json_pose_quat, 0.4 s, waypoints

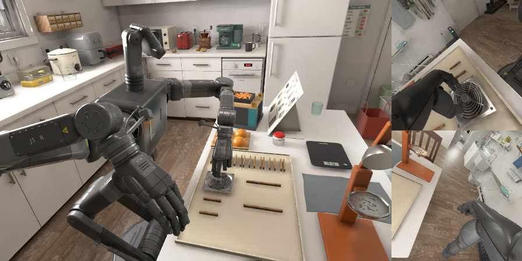R 275 -457 1067, 0 0 -100, 94 -35 0, 96, tips 15 -12 123, 21 106 124, 4 106 125, -13 107 122, -28 104 102. L 337 -2 828, -1 1 -100, 5 100 1, 38, tips 15 -20 125, 24 -73 125, 6 -73 125, -10 -40 66, -21 -39 59. Base. Camera 444 -799 1452, -21 86 -47, 98 20 -6
{"right": {"position": [0.275, -0.457, 1.067], "rotation": [0.001, -0.820, -0.572, 0.001], "gripper": 0.096, "thumb": [0.015, -0.012, 0.123], "index": [0.021, 0.106, 0.124], "middle": [0.004, 0.106, 0.125], "ring": [-0.013, 0.107, 0.122], "little": [-0.028, 0.104, 0.102]}, "left": {"position": [0.337, -0.002, 0.828], "rotation": [0.006, -0.025, -1.000, -0.004], "gripper": 0.038, "thumb": [0.015, -0.020, 0.125], "index": [0.024, -0.073, 0.125], "middle": [0.006, -0.073, 0.125], "ring": [-0.010, -0.040, 0.066], "little": [-0.021, -0.039, 0.059]}, "base": [0.000, 0.000, 0.000]}

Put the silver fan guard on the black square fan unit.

{"right": {"rotation": [0.000, -0.820, -0.572, 0.002]}, "left": {"position": [0.338, -0.002, 0.790], "rotation": [0.002, -0.025, -1.000, -0.002], "thumb": [0.015, -0.021, 0.124], "index": [0.024, -0.073, 0.126], "middle": [0.006, -0.073, 0.126], "ring": [-0.010, -0.040, 0.067]}}
